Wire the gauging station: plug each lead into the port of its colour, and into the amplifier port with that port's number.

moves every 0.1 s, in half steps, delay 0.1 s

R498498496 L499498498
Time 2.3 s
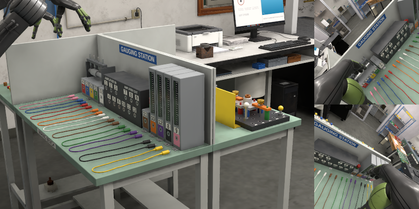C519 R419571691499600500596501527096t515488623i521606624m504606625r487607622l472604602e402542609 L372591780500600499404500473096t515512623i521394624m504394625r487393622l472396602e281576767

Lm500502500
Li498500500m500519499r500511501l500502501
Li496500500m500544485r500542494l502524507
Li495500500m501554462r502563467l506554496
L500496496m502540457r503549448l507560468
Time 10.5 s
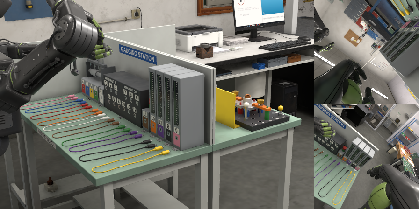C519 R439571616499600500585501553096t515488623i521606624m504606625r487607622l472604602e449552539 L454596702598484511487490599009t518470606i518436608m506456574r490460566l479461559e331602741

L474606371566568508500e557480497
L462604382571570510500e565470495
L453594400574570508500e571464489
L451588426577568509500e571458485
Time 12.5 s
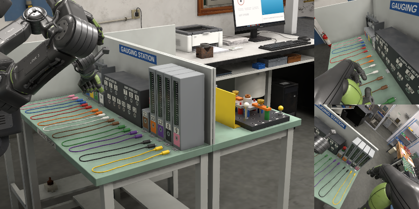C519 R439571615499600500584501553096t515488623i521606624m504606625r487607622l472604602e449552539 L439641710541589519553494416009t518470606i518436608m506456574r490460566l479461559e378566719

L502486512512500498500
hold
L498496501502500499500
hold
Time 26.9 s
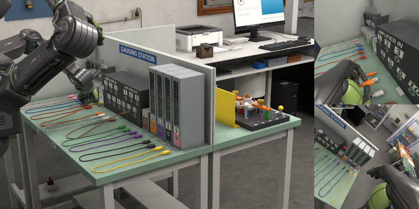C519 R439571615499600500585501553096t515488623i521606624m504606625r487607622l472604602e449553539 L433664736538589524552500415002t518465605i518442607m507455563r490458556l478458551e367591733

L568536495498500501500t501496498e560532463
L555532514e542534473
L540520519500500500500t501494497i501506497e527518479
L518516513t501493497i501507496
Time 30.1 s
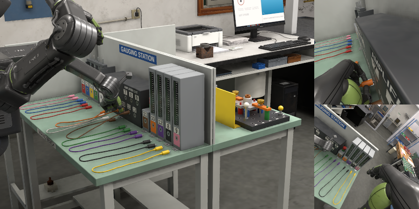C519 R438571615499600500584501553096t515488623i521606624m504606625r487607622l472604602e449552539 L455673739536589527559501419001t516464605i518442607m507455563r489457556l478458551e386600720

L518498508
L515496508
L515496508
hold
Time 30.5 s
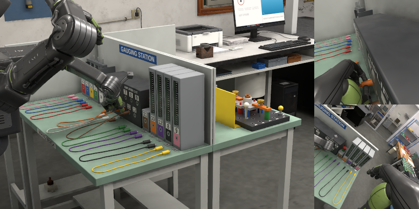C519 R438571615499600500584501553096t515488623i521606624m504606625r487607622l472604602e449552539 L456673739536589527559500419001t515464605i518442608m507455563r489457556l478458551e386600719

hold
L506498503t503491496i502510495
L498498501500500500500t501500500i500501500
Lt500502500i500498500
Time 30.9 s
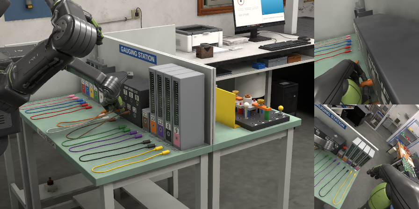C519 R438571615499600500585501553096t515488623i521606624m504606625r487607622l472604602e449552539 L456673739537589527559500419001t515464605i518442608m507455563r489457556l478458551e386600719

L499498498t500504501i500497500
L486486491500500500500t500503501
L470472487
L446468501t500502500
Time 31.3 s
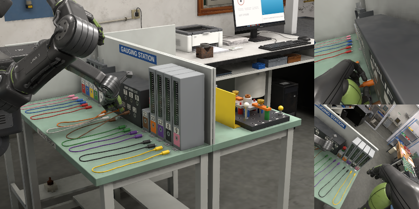C519 R439571616499600500585501553096t515488623i521606624m504606625r487607622l472604602e449552539 L455672739536589527559500419005t515466606i518439608m507455563r489457556l478458551e385599720

L428478527501502497500t501500500i499499500m500501505r500502504l501502502
L418492551501504497500t502500500m500501506r500501504l501503503
L419504564t502501500i500499500m500500506r500502507l500501504
L420510568500504500500m500500506l500501503
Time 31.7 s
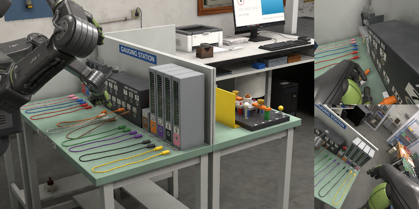C519 R439571615499600500585501553096t515488623i521606624m504606625r487607622l472604602e449552539 L442667744538588527558500418006t516468606i518438608m507456567r490459559l478460553e373594730

L420512568501504497500m500501505r500500504
L420512568r500500502l501500502
L420514568502502499500m500500502r500500502l501500502
L421514565502504499500r500500502
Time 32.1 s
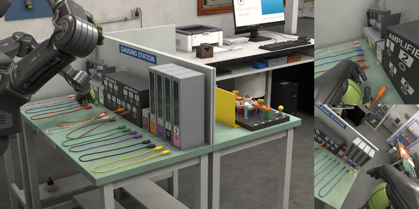C519 R438571616499600500585501553096t515488623i521606624m504606625r487607622l472604602e449552539 L423670761540588527556500417007t517469606i518437608m507457573r490460564l478461557e354593738

L425512563501504497500l500500502
L439510551
L457506534
L477502517l501500501
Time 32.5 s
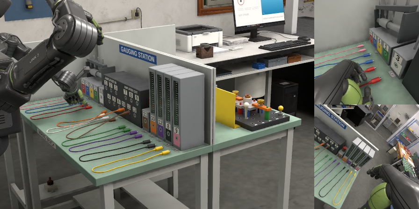C519 R438571616499600500585501553096t515488623i521606624m504606625r487607622l472604602e449552539 L408673773542587526554500416007t517469606i518437608m507456574r490459566l478461559e338594741

hold
hold
hold
hold
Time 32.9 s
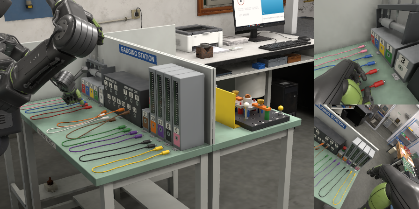C519 R439571616499600500585501553096t515488623i521606624m504606625r487607622l472604602e449552539 L407673775542587526554500416007t517469606i518437608m507456574r490459566l479461559e335595741

hold
L499496498
hold
L501496497
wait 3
L514506509502502499500
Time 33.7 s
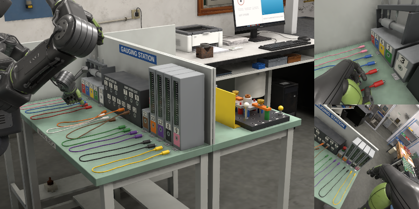C519 R438571616499600500585501553096t515488623i521606624m504606625r487607622l472604602e449552539 L407673774542587527554500416007t517469606i518437608m507456574r490459566l479461559e335595741

L530516518
L530522518
L521522514
L511522508
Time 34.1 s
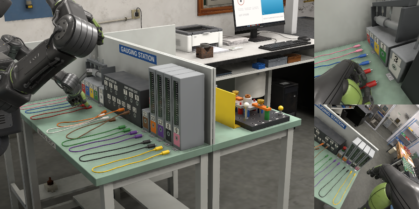C519 R439571616499600500585501553096t515488623i521606624m504606625r487607622l472604602e449552539 L412678778542587527553500415007t517469606i518437608m507456574r490459566l479461559e340597741

L503522501
L501512497
hold
hold
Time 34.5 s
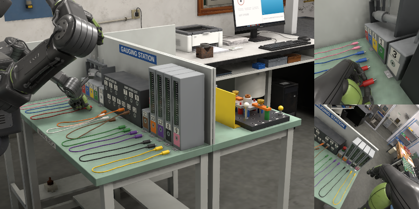C519 R438571616499600500585501553096t515488623i521606624m504606625r487607622l472604602e449552539 L413681779543586527553500415007t517469606i518437608m507456574r490459566l479461559e343599740

hold
hold
hold
L498498501t500498501i500503500
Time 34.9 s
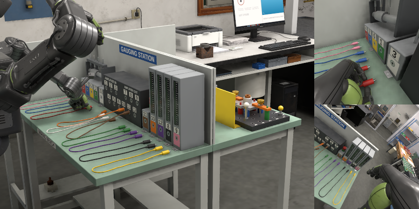C519 R438571616499600500585501553096t515488623i521606624m504606625r487607622l472604602e449552539 L413681779542586527553500415007t517469606i518437608m507456574r490459566l479461559e343599740

L496498502t500496501i500505500
Lt500496500i500505500
Lt501498500i501505500
L499490498t501498498i501504498m500500499r500500499l500500499
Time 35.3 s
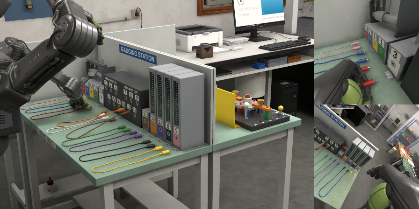C519 R438571616499600500585501553096t515488623i521606624m504606625r487607622l472604602e449552539 L413681779543586527553500415003t517466607i518441609m507456574r490459566l479461559e343599740

L498478496t501493495i502508494m500500497r500500497l500500498
L498462492t501488493i502511492l501500497
L503452480499500503500m500500497r500500497
L526456459t501488494i502512494m500500497r500500497l501499497
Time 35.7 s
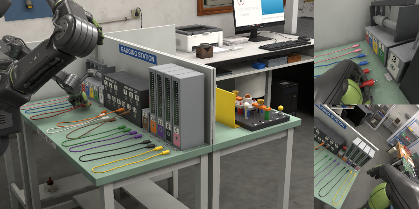C519 R438571616499600500585501553096t515488623i521606624m504606625r487607622l472604602e449552539 L413677778542586527553500415002t518466605i518442607m507456572r490460564l479461557e341597741

L550468441499500503500m500500497
L564480436499500503500m500500497r500500497l500500498
L567488446499500503500m500500497l500500498
L556502473m500500497r500499497l500500498e561502483
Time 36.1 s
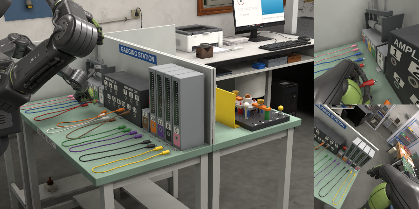C519 R439571616499600500585501553096t515488623i521606624m504606625r487607622l472604602e449552539 L424670766540588526553501415001t518465606i518442608m507456567r490460560l479460554e349595739

L542512498498500501500
L520508507m500500497r500499498l500499498
L506500503
Lm500499498r500499498l500499499
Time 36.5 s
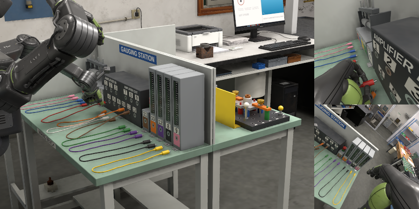C519 R439571616499600500585501553096t515488623i521606624m504606625r487607622l472604602e449552539 L431672765540588525553500415001t518465606i518442608m507456564r490459557l478460552e359596736

hold
L500498500
L506498506500498500500
L511498512502494499500
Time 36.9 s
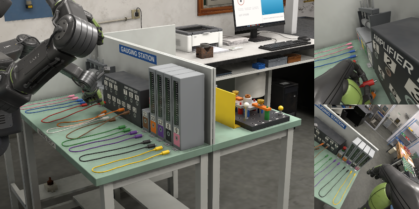C519 R438571616499600500585501553096t515488623i521606624m504606625r487607622l472604602e449552539 L432672766540588525553500415002t518465606i518442608m507455563r490458556l478459551e359596736

L514498513
L512498510
L510496506
L509496504
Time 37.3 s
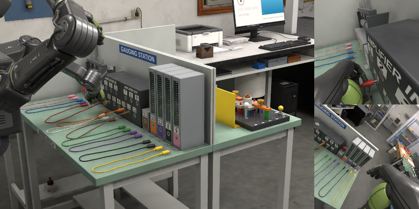C519 R439571616499600500585501553096t515488623i521606624m504606625r487607622l472604602e449552539 L434673768539588526555500417002t517465606i518442608m507455563r490458556l478459551e362597735

hold
hold
hold
L509496500t503483491i503516490r500499500l500499500
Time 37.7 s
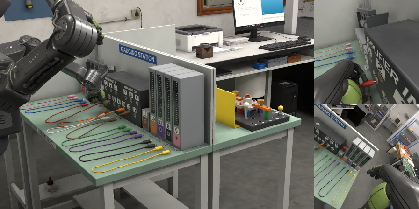C519 R438571615499600500584501553096t515488623i521606624m504606625r487607622l472604602e449552539 L435673769539588527556500417002t517465605i518442608m507455563r490458556l478459551e363597735

L512496501t504482490i504517489
L514494501t504481490i504519488
L517494502
L518494504
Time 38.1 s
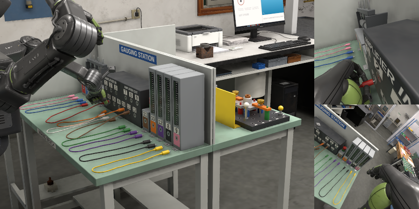C519 R438571616499600500584501553096t515488623i521606624m504606625r487607622l472604602e449552539 L435673769539588527556501417001t517465606i518442608m507455563r490457556l478458551e363597735

L519494506
L522494507
L524494507
hold
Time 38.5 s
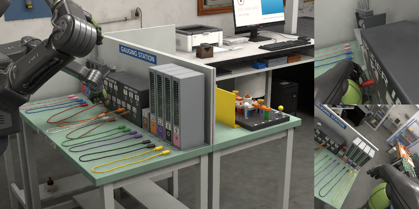C519 R438571615499600500584501553096t515488623i521606624m504606625r487607622l472604602e449552539 L437673769539588527556501417001t516464605i518442608m507455563r490457556l478458551e365598734

hold
hold
L507496501t503486492i503515491
L499498498500500500500t501495498i501506498
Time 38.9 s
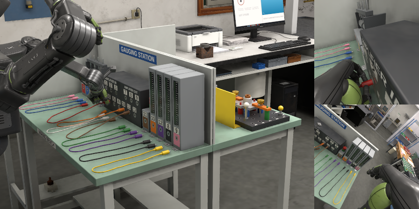C519 R438571615499600500584501553096t515488623i521606624m504606625r487607622l472604602e449552539 L437672769539588527556501417001t516464605i518442608m507455563r490457556l478458551e365598734

L499498498t500501500i500499500
L498496496t499503500i499497500
L485484490500502500500t500503501i500497500
L474470477
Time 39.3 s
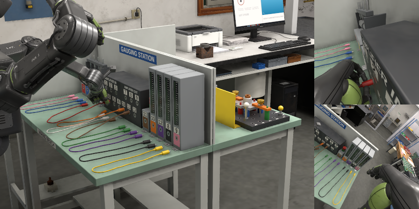C519 R439571616499600500585501553096t515488623i521606624m504606625r487607622l472604602e449552539 L436672769539588527556501417005t515467606i518439608m507455563r490457556l478458551e364597734

L483468448t501500500i500498500m500500501
L501478418t501500500m500501505r500502504l500500503
L520490401501502497500m500502507r500501504l501502505
L531500397t501501500i500500499m500501507r500503504l501503504
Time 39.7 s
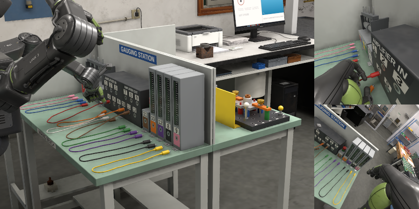C519 R438571616499600500585501553096t515488623i521606624m504606625r487607622l472604602e449552539 L434667756539588527555501417006t516468606i518437608m507456566r490458558l478458553e362594735

L535506395m499500506r500501505l501502504e563506469
L535506395500502500500r500501505l500501504e563506464
L535506393501502497500m500500503r500499503l500500503e563508457
L532510394r500500502
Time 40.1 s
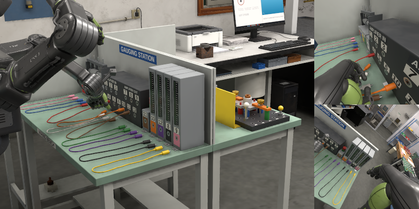C519 R439571616499600500585501553096t515488623i521606624m504606625r487607622l472604602e449551539 L441668736540587527555501416007t517468606i518437608m506457573r490460564l479461558e374595729

L533506396502502499500
L533508401501502497500
L526516418
L517520443
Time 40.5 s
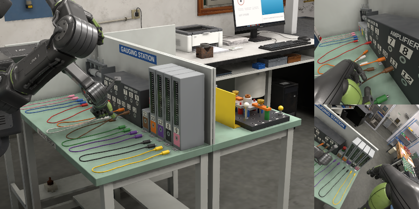C519 R439571615499600500585501553096t515488623i521606624m504606625r487607622l472604602e449552539 L449670711542587527554500416007t517469606i518437607m507457574r490460566l478461559e387598718

L509512470
L502504490
hold
hold
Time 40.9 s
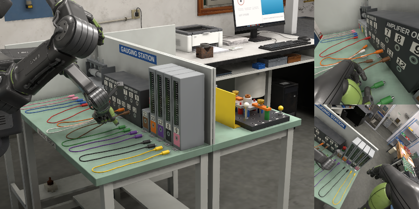C519 R439571615499600500585501553096t515488623i521606624m504606625r487607622l472604602e449552539 L451673706542587527554500416007t517469606i518437607m507457574r490460566l478461559e392602713

hold
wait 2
L497498504
hold
hold
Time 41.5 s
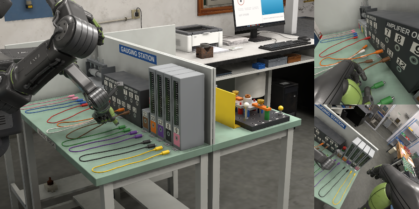C519 R439571615499600500585501553096t515488623i521606624m504606625r487607622l472604602e449552539 L451673706542587527554500416007t517469606i518437607m507457574r490460566l478461559e392602713

hold
L511508512503500501500
L525518525506498503500
L527526524506498503500
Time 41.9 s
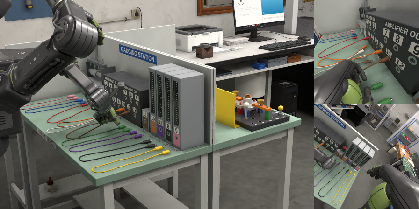C519 R439571615499600500585501553096t515488623i521606624m504606625r487607622l472604602e449552539 L453675708541587528554502416007t517469606i518437607m507457574r490460566l478461559e392602713

L517526516
L507526510502500499500
L501522506
L498514501
